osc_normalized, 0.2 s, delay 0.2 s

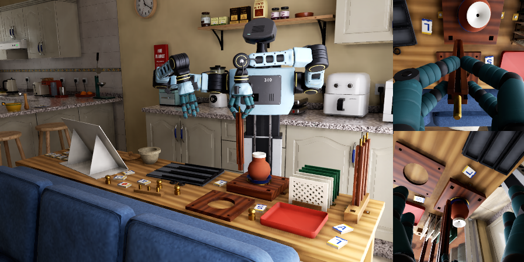R 409 -275 340, -3 21 -98, -99 -16 0, 112, tips 19 -66 131, 19 66 131, -19 66 131, -19 -66 131. L 403 -58 332, 0 2 -100, 36 93 1, 0, tips 18 9 128, 19 -6 127, -19 -18 131, -19 16 131. Base. Camera 1811 119 556, -95 -25 -20, -25 97 -2

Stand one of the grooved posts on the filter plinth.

[0.000, 0.000, 0.000, 0.000, 0.000, 0.000, -1.00, 0.000, 0.000, 0.000, 0.000, 0.000, 0.000, 0.000, 0.000, 0.000, 0.000, 0.000, 0.000, 0.002, -0.003, -0.099, 0.000, 0.000, 0.000, 1.00, 0.000, 0.000, 0.000, 0.000, 0.000, 0.000, 0.000, 0.000, 0.000, 0.000, 0.000, 0.000, 0.000, 0.000, 0.000]
